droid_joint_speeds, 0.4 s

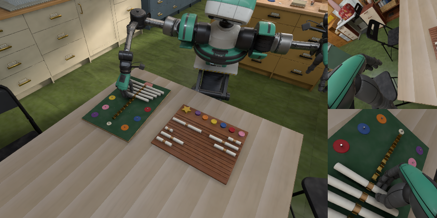R joints 67 101 -61 113 86 -62 30, 430 -449 35, -33 12 -94, 91 -21 -35, 10, tips 15 35 125, 24 60 125, 7 60 125, -10 43 56, -22 42 51. L joints 116 86 -58 119 86 -99 40, 454 366 318, 0 0 -100, -98 -18 0, 96, tips 15 12 123, 21 -106 124, 4 -106 125, -13 -107 122, -28 -104 102. Torso joints 128. Base. Camera 1214 -52 760, -69 -17 -70, -26 97 2

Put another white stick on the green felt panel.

[0.00, -0.01, 0.00, 0.00, -0.01, 0.00, 0.00, 1.00, 0.000, 0.000, 0.000, 0.000, 0.000, 0.000, 0.000, 0.000, 0.000, 0.000, 0.000, 0.000, 0.000, 0.000, 0.000, 0.00, 0.00, 0.00, 0.00, 0.00, 0.00, 0.00, 0.00, 0.000, 0.000, 0.000, 0.000, 0.000, 0.000, 0.000, 0.000, 0.000, 0.000, 0.000, 0.000, 0.000, 0.000, 0.000, 0.000, 0.000, 0.000, 0.000]
